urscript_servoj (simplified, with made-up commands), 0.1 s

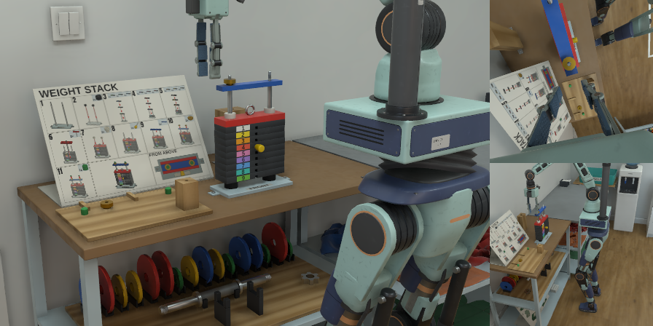R joints -13 22 16 100 -6 59 124, 456 215 305, -1 2 -100, -100 4 1, 49. Torso joints 430. Base. Camera -852 1012 502, 79 -55 -27, -57 -82 0
servoj([-0.2240, 0.3793, 0.2865, 1.7522, -0.0961, 1.0270, 2.1562])
rq_move(165)
set_torso([0.430])
set_base([0.000, 0.000, 0.0000])

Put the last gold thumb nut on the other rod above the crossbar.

servoj([-0.2898, 0.4975, 0.3030, 1.6703, -0.1202, 1.0018, 2.1516])
